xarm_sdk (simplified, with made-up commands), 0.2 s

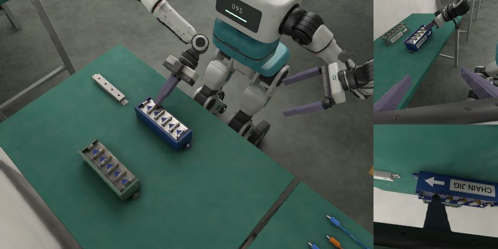R 565 -9 923, 89 1 -46, -1 100 0, 0. L 294 343 1009, 46 -65 -61, -84 -53 -7, 128. Base. Camera 943 495 1790, -37 -36 -86, -68 73 -1
right.set_servo_cartesian([565.1, -9.4, 923.0, -179.7, 62.6, -179.2])
right.set_gripper_position(0)
left.set_servo_cartesian([294.1, 343.0, 1008.9, -173.9, -52.4, -62.5])
left.set_gripper_position(850)
base.move(0.0, 0.0, 0.0)

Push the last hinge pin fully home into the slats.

right.set_servo_cartesian([578.8, -14.0, 922.2, -179.9, 64.1, -180.4])
left.set_servo_cartesian([297.7, 343.0, 1007.4, -174.3, -52.2, -62.2])
